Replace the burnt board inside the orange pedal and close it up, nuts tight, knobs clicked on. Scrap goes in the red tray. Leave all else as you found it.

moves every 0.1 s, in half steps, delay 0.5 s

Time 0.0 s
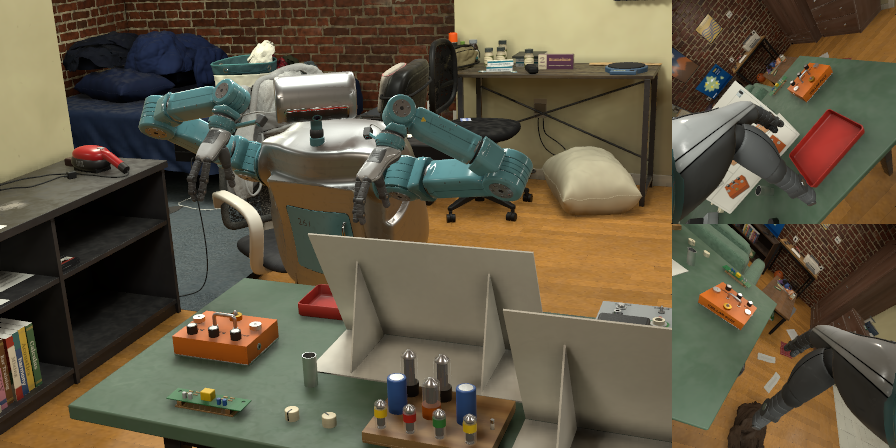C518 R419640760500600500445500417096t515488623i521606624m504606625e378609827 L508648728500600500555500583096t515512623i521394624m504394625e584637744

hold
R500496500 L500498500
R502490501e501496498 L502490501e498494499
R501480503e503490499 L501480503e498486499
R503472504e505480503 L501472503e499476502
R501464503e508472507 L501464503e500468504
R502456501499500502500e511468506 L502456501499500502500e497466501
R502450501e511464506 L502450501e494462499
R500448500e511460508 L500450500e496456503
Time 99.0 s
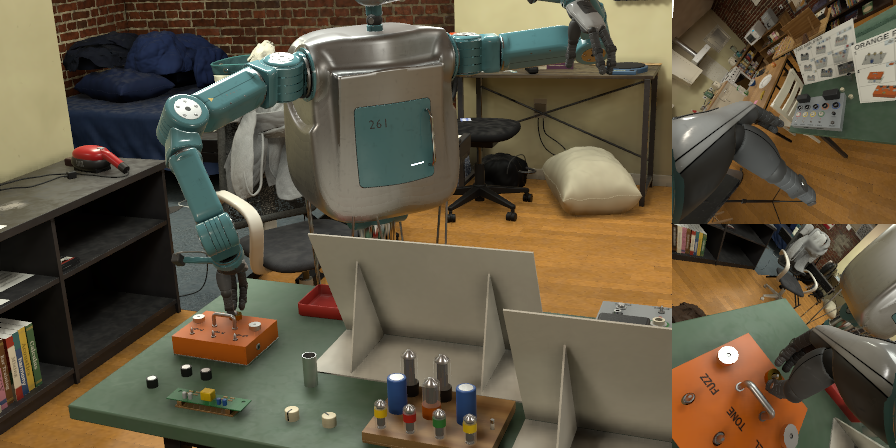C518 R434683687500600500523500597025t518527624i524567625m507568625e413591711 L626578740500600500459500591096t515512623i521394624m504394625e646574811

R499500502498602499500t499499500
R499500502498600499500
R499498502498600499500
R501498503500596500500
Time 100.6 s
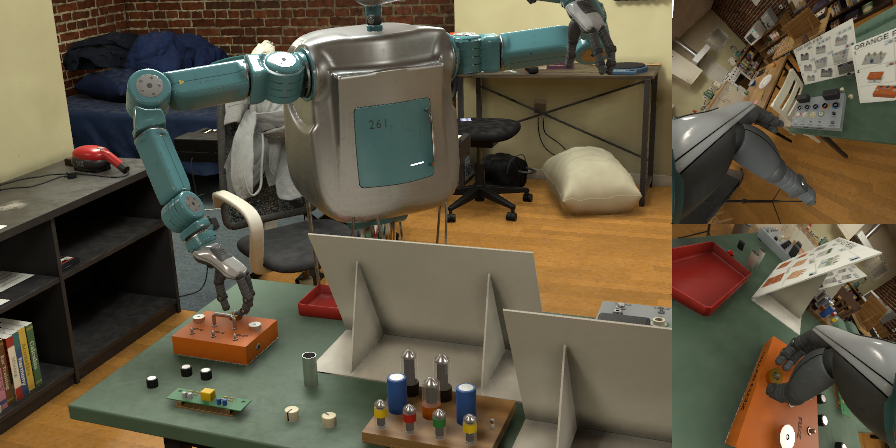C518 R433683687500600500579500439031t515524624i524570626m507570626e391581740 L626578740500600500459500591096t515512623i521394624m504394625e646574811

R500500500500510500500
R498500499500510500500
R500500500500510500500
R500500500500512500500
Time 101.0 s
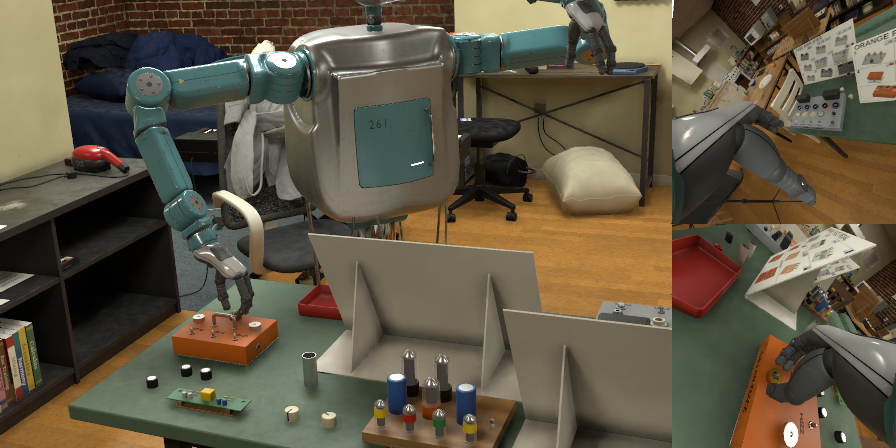C518 R433683687500600501574500432031t515524624i524570626m507570626e391580740 L626578740500600500459500591096t515512623i521394624m504394625e646574811

R500498500500512500500
R502500501500512500500
R503506499500516500500
R503512499500522500500e514492471 Le502500501
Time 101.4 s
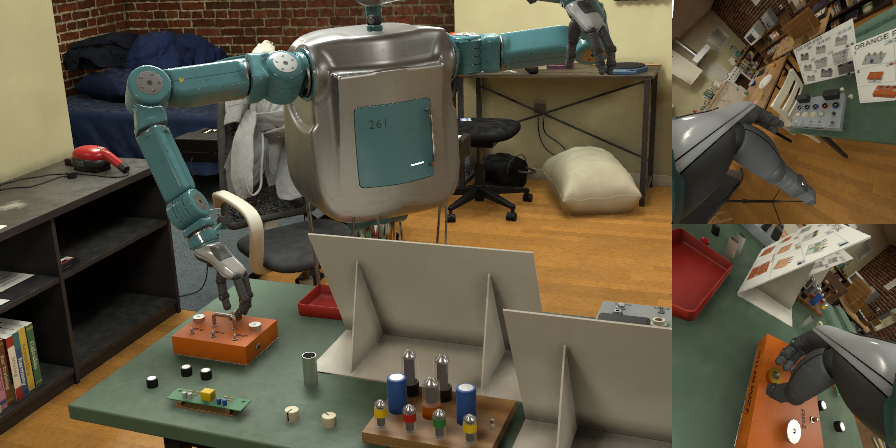C518 R433683687500600501568500427031t515524624i524570626m507570626e391578739 L626578740500600500459500591096t515512623i521394624m504394625e646574811

R502514501500524500500
R502516501500522500500
R502514501500516500500
R500508500500508500500
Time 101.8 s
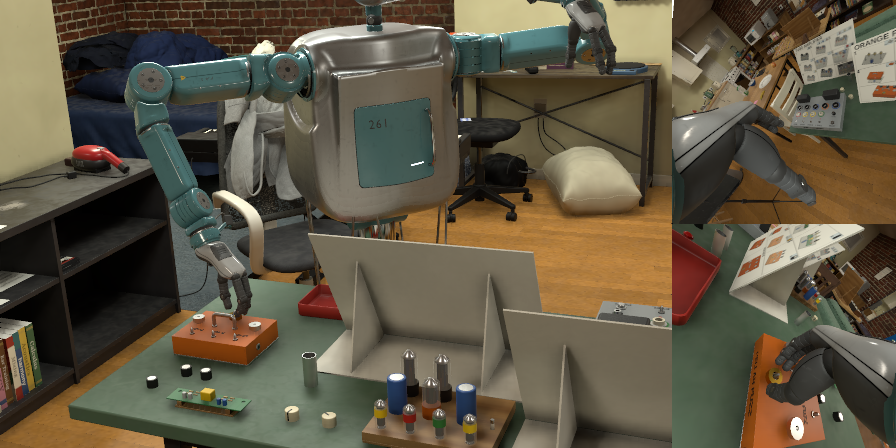C518 R433683687500600500562500421031t515524624i524570626m507570626e392577738 L626578740500600500459500591096t515512623i521394624m504394625e646574811

hold
hold
hold
hold
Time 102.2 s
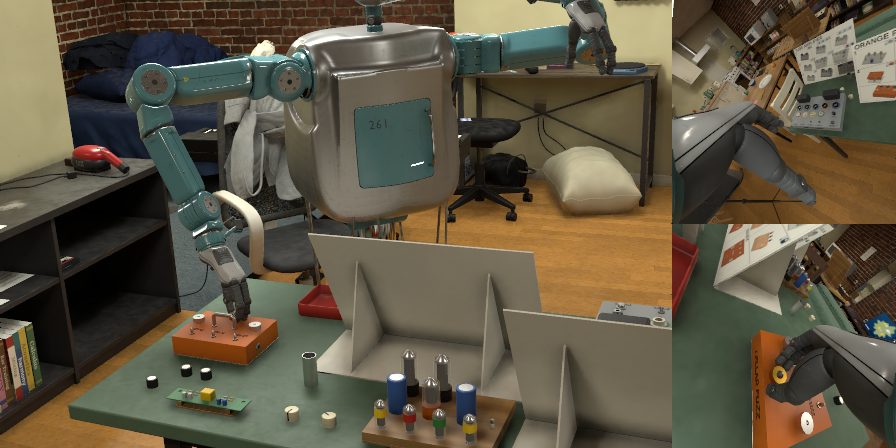C518 R434686687501600500548500412031t515524624i524570626m507570625e394577734 L626578740500600500459500591096t515512623i521394624m504394625e646574811

Re496508507 Le502500501
hold
Ri500500499
R498506504e495510509
Rm499501500e494510511
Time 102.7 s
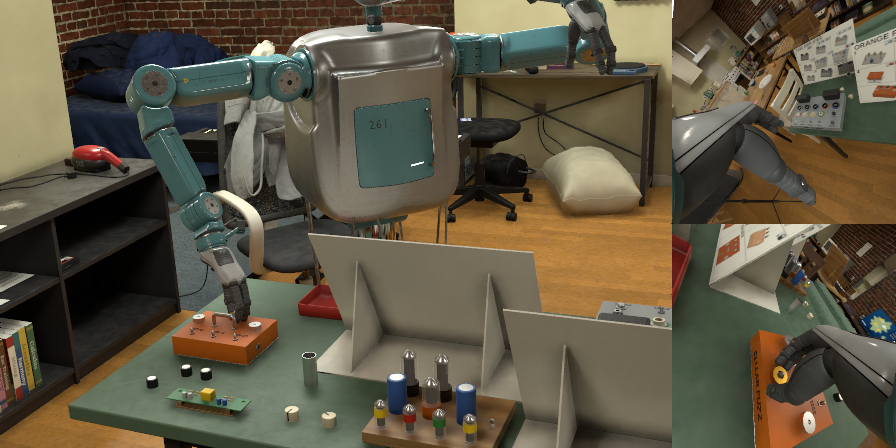C518 R434686687501600500547500412031t515524624i524570626m507570625e394577734 L626578740500600500459500591096t515512623i521394624m504394625e646574811

hold
Ri500500501
Re496508507 Le498500499
hold
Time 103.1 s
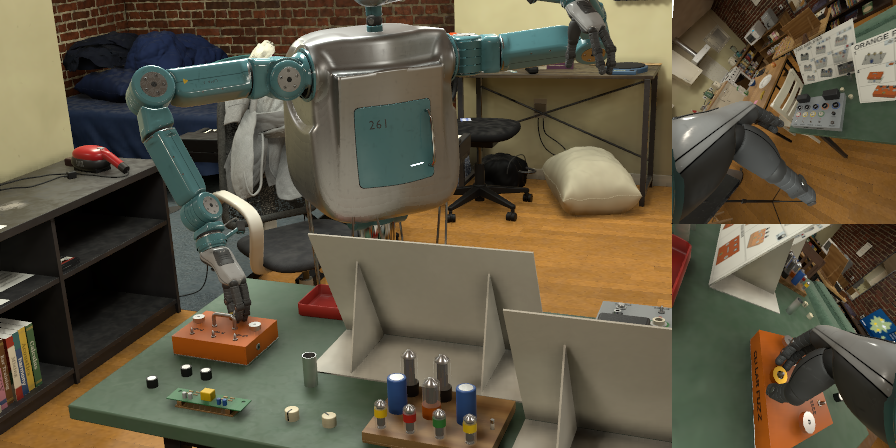C518 R434686687500600500547500412031t515524624i524569625m507570625e393578735 L626578740500600500459500591096t515512623i521394624m504394625e646574812

Rt500501500i500498500m500498500
Rt500504500i500495500m501495500
R499504502500498500500
R499504502500496500500t500504500i500494500m500495500
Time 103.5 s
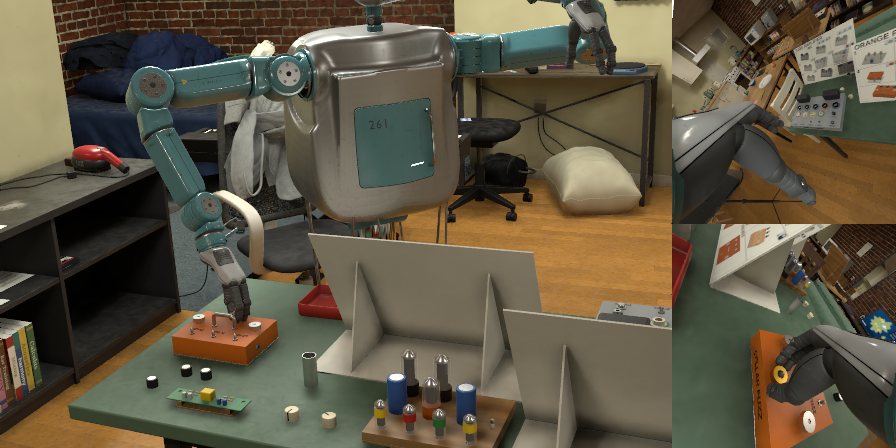C518 R434686687500600500547500412031t515525624i524570625m506570625e392579737 L626578740500600500459500591096t515512623i521394624m504394625e646574811

Rt500505500i500495500m500499500
R499506502502494501500i500499500
R499506502502492501500t500505500m500501500
R499506502500486500500t500503499i500496499m500497499
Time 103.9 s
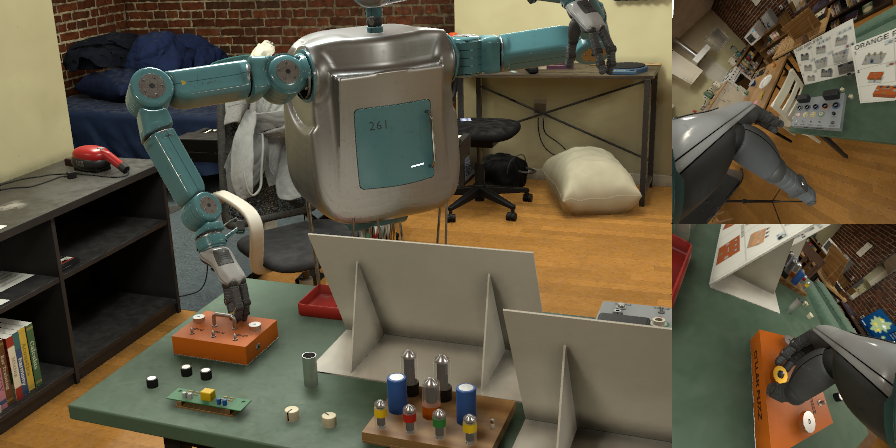C518 R434686687501600500547500412026t515526624i524566626m506567625e392579737 L626578740500600500459500591096t515512623i521394624m504394625e646574811

R499506502500478500500t500506498i499493498m500495498
R500506500500474500500t500510497i499492498m500492498
R499504502500474500500m500494498
R496504503500474500500t499510497
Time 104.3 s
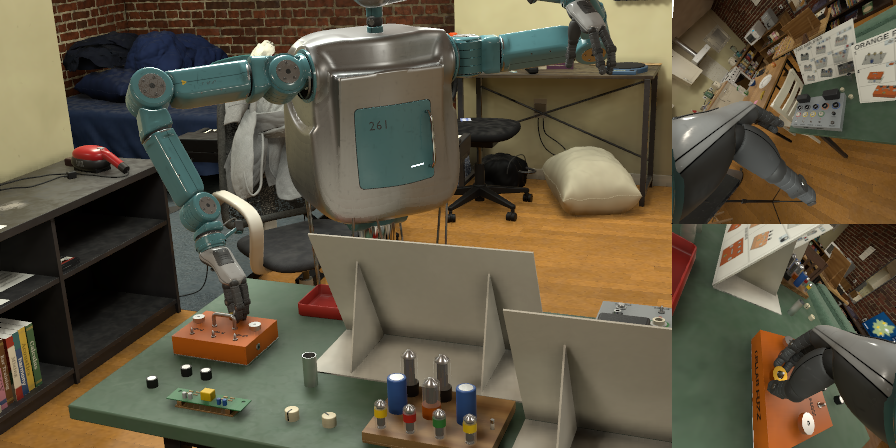C518 R434686687500600500550500414021t515529625i524564626m506567626e392579737 L626578740500600500459500591096t515512623i521394624m504394625e646574811

R496506503500472500500
R498506504500472500500
R498506504502466501500
R496506503502438501500
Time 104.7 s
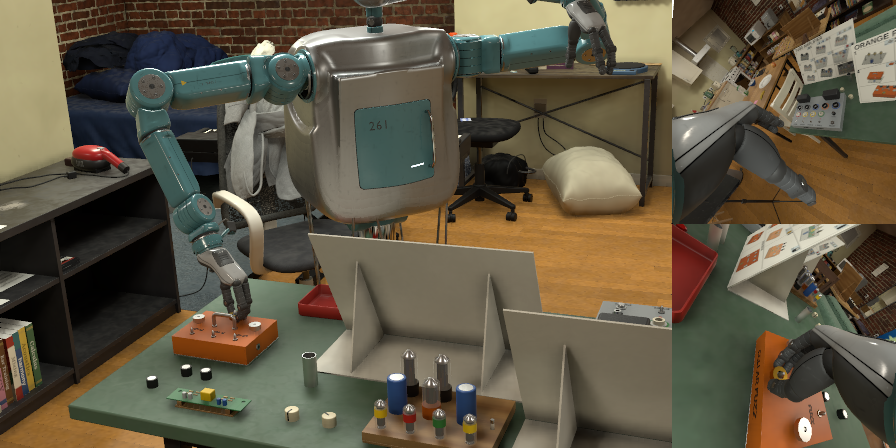C518 R434686687500600500564500423018t517530624i524562625m506564625e392580738 L626578740500600500459500591096t515512623i521394624m504394625e646574811

R496504503500412500500
R497504501500400500500
R497504501501398503500
R498504499501396503500
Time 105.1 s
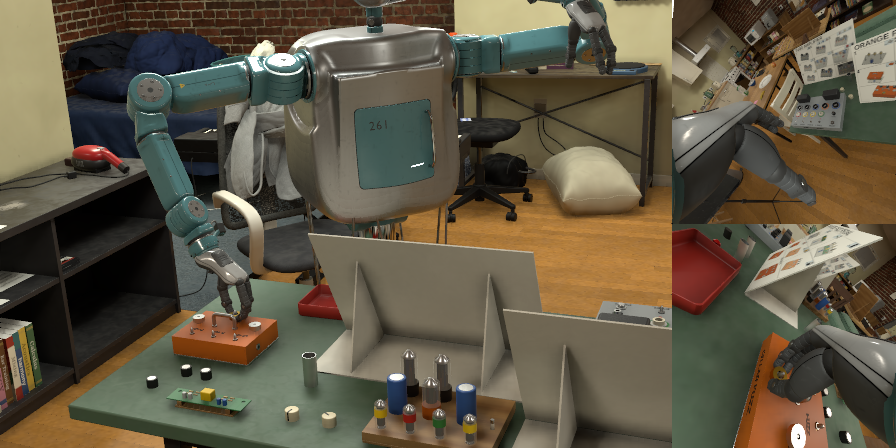C518 R434686687500600500576500435018t517530624i524562625m507564625e391583739 L626578740500600500459500591096t515512623i521394624m504394625e646574811

R498506499502396501500t498510497
R498506499500398500500
R500504500499398502500e554516443
R500504500499398502500
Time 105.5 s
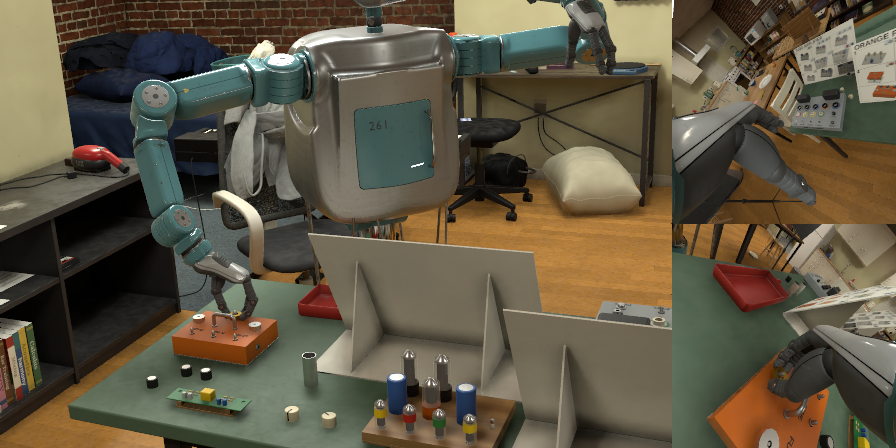C518 R433686687500600500600500502018t516530624i524562625m507564625e396587729 L626578740500600500459500591096t515512623i521394624m504394625e646574811

R500504500501396503500
R501504498501396503500e547504460
R501504498502406501500
R501504498500442500500
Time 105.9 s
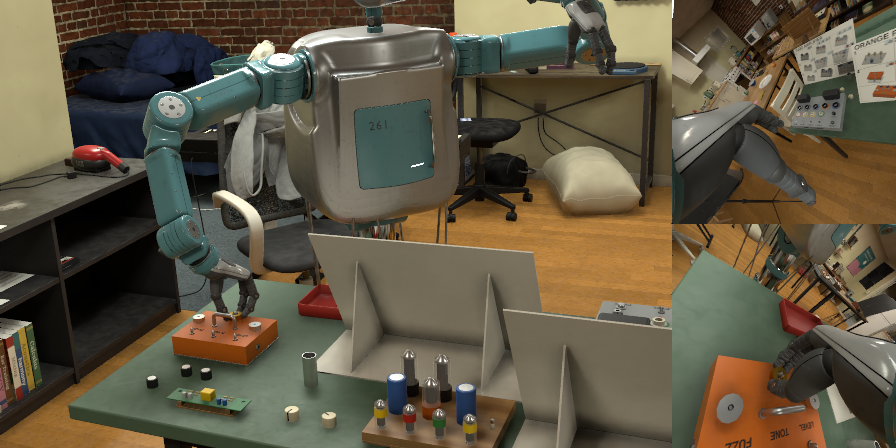C518 R433686687501600500572500569018t516529624i524561625m507564625e407591717 L626578740500600500459500591096t515512623i521394624m504394625e646574812

hold
Rt497511497i499496499m500497499
hold
Rt497508498i500497499m500498499
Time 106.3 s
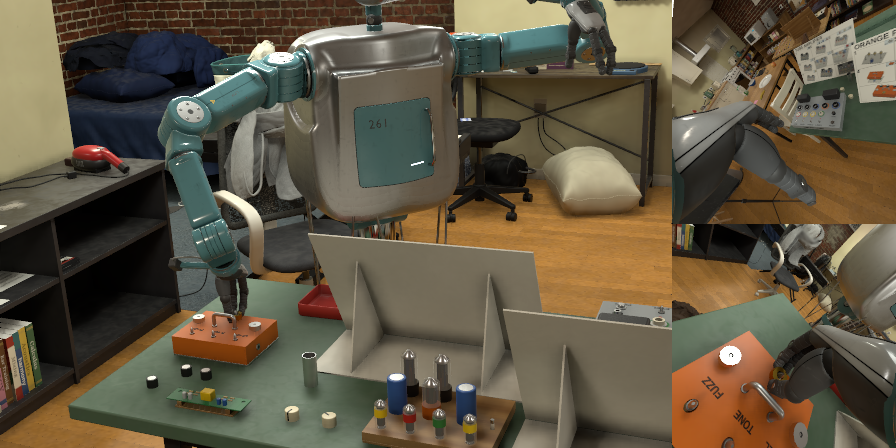C518 R433686686500600500508500600018t517529624i524561625m507563625e416592709 L626578740500600500459500591096t515512623i521394624m504394625e646574812

R502504501500500500500t499502500i500499500m500499500
R502502501500502500500t500499500i500501500m500501500
R502496501500506500500t500498500m500501500
R500488500500514500500t500498500i500502500m500502500
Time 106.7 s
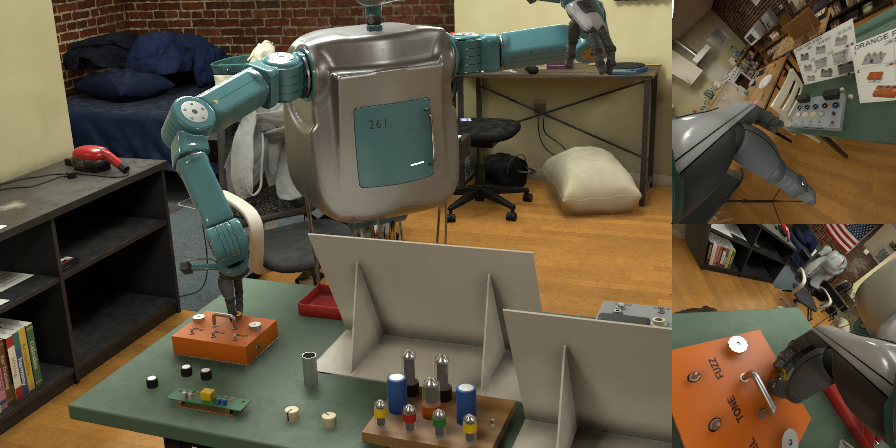C518 R433686686500600500499500600018t516529624i524561625m507563625e416592709 L626578740500600500459500591096t515512623i521394624m504394625e646574812

R500482500500524500500t500498500i500503500m500503500
R498484499500540500500t500497500i500504500m500504500
R497492501500566500500t500499500i500505500
R497498501500590500500t499499500i500504500m500502500e465490531
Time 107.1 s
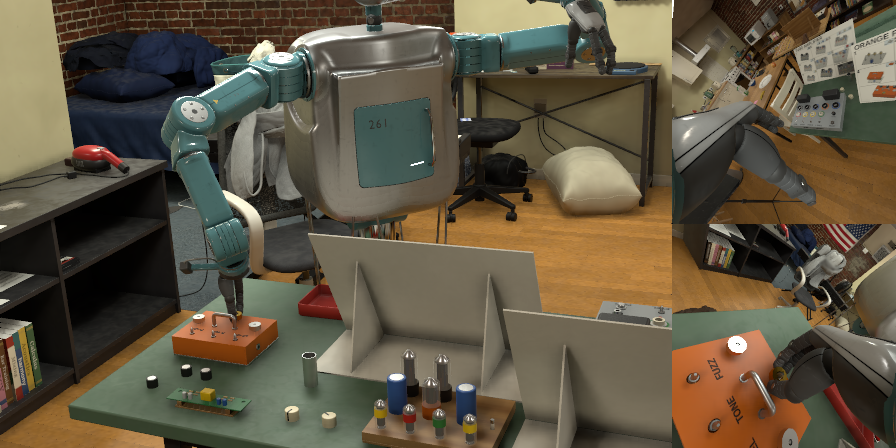C518 R433686687500600500501500600022t517527624i524562625m507564625e416591709 L626578740500600500459500591096t515512623i521394624m504394625e646574812

R497500501500600500500i500503500
R499498502500602500500m500501500
R499500502500602500500
R499500502500602500500
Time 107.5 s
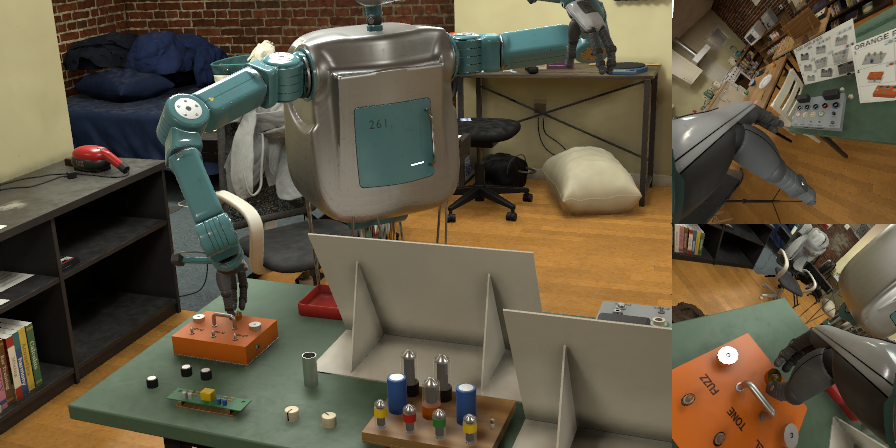C518 R434683686500600500532500595028t517525624i524567625m507568625e411590712 L626578740500600500459500591096t515512623i521394624m504394625e646574812

R499500502498602499500
R499500502498602499500
R501498503499602497500
R501498503499594497500
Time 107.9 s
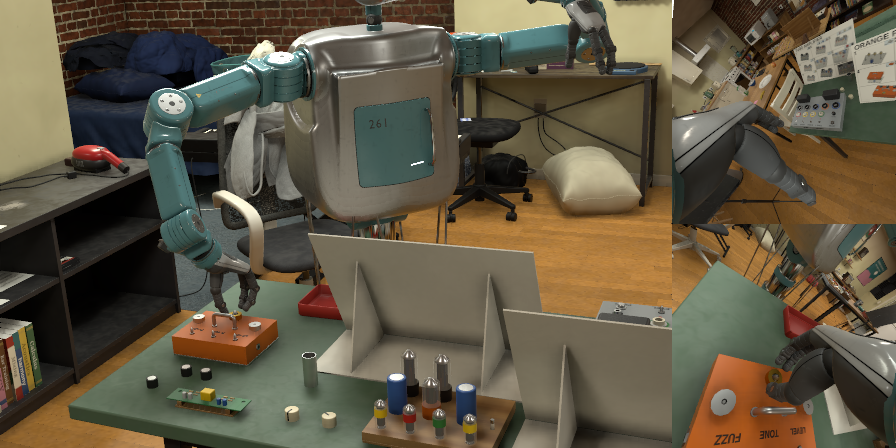C518 R433683687499600500588500547030t516524624i524570625m507569625e402588722 L626578740500600500459500591096t515512623i521394624m504394625e646574812

R501498503498560499500
R502498501500526500500
R503500499500510500500
R500500500500508500500
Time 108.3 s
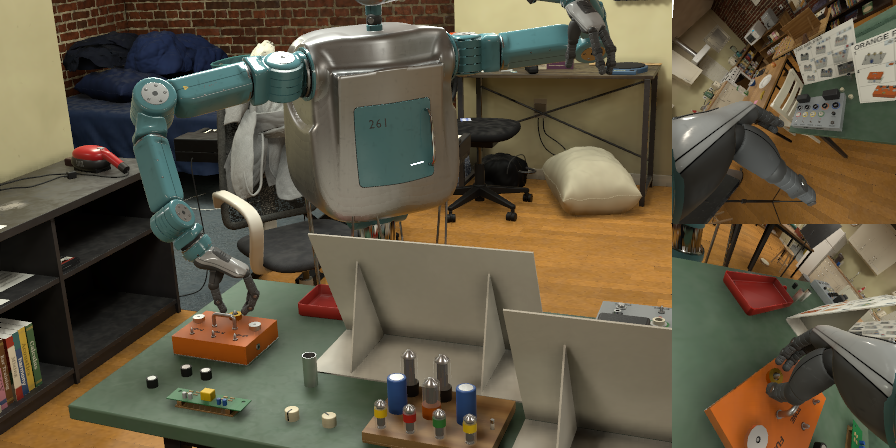C518 R433683687499600500598501483030t516524624i524570625m507570625e395584732 L626578740500600500459500591096t515512623i521394624m504394625e646574812

R500500500500510500500
R502500501500510500500
R500500500500508500500
R499500502500508500500
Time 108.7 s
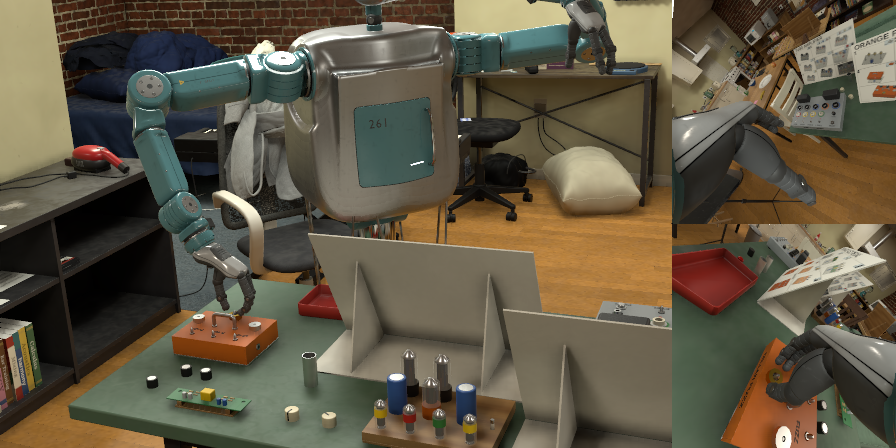C518 R433683687500600501585500447030t516524624i524570625m507570625e391581739 L626578740500600500459500591096t515512623i521394624m504394625e646574812

R500500500500510500500
R500500500500510500500
R500500500500510500500
R500500500500510500500
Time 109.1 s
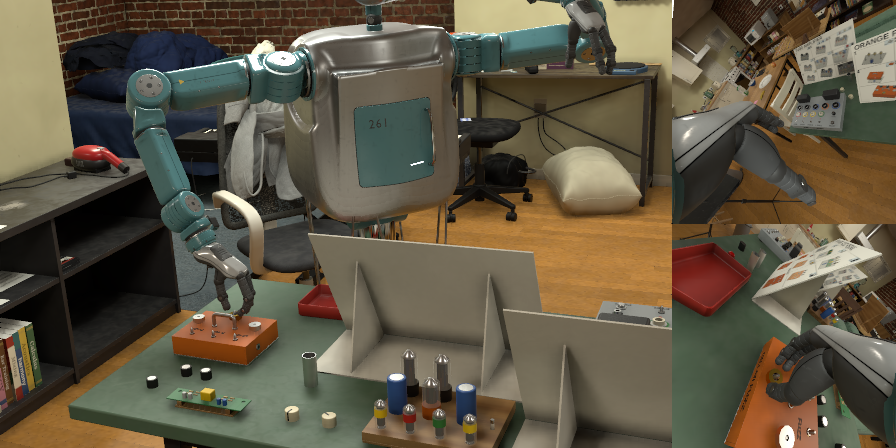C518 R433683687500600501580500441030t516524624i524570625m507570625e391581740 L626578740500600500459500591096t515512623i521394624m504394625e646574812

R500500500500510500500
R500500500500508500500
R500500500500508500500
R500500500499510502500
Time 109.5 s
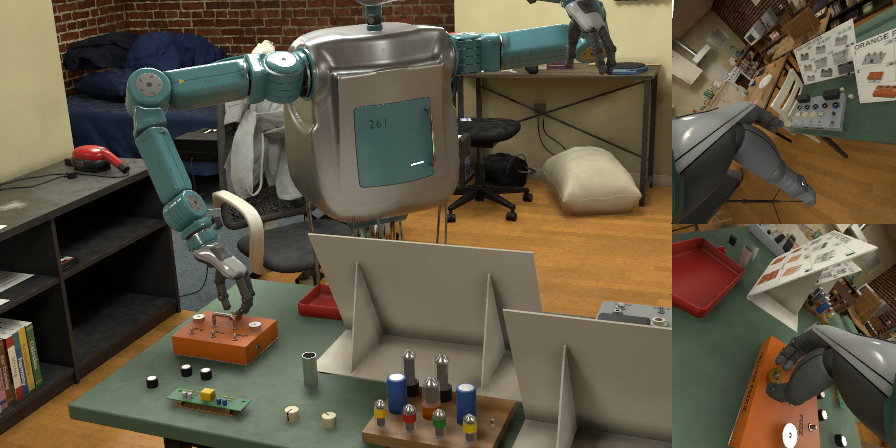C518 R433683687500600501576500435030t516524624i524570625m507570625e391580740 L626578740500600500459500591096t515512623i521394624m504394625e646574812

R502500501500510500500
R500500500500510500500
R496498498500510500500
R497500501500510500500
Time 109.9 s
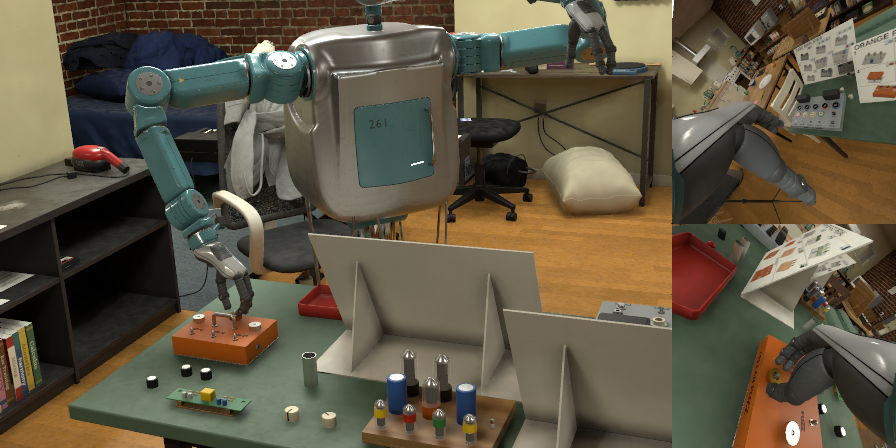C518 R433683687500600501571500430030t516524624i524570625m507570625e391579740 L626578740500600500459500591096t515512623i521394624m504394625e646574812

R504502500500510500500
R504508500500516500500e515484467 Le501500498
R504512500500524500500
R504518502500528500500
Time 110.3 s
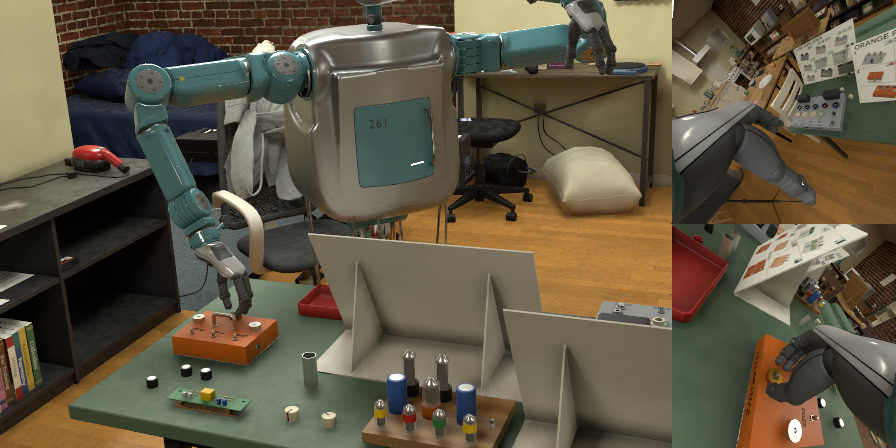C518 R433683687500600500566500425030t516524624i524570625m507570625e391577739 L626578740500600500459500591096t515512623i521394624m504394625e646574812

R502520501500524500500
R499514502500514500500
R500506500500506500500
R499504502
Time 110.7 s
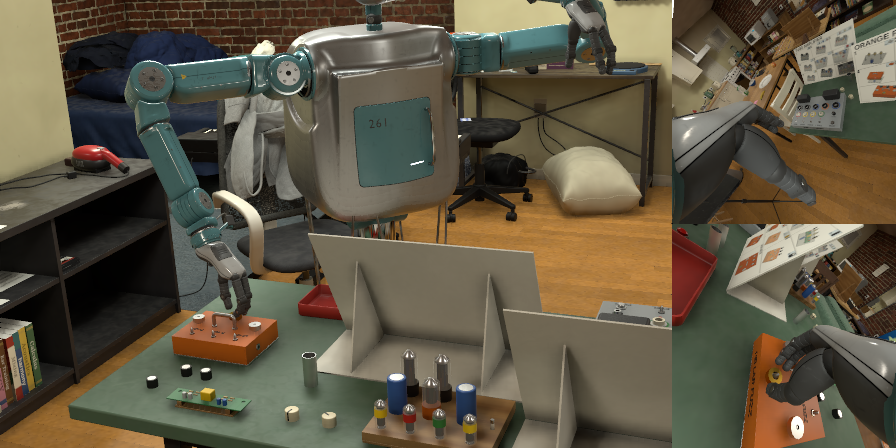C518 R433683687500600500558500418030t516524624i524570625m507570625e393575735 L626578740500600500459500591096t515512623i521394624m504394625e646574812

Rt500499500
hold
hold
hold
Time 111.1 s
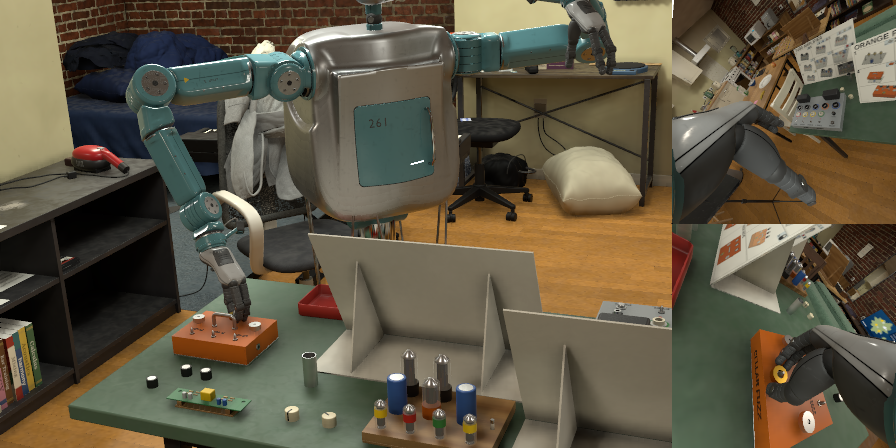C518 R434686687500600500547500412030t515524624i524570625m507570625e394577733 L626578740500600500459500591096t515512623i521394624m504394625e646574812

Rt499499501
hold
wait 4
Rt499498500
hold
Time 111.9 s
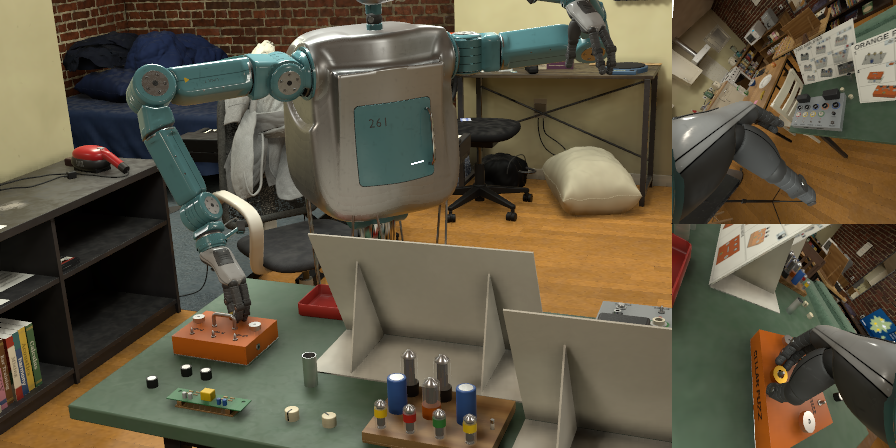C518 R434686687500600500547500412030t515524624i524570625m507570625e394577733 L626578740500600500459500591096t515512623i521394624m504394625e646574812

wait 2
Rt499499500i500499500
R499504502500498500500t500504500i500495500m500496500
R499504502500496500500
R499504502500494500500t500505500i500495500m500496500
R500504500500494500500t500505500i500495500m500501500
R500504500500492500500t500505500i499500500
R499504502500480500500t500502499i499499499m500499499
R499504502500466500500t500506498i499497499m499496499
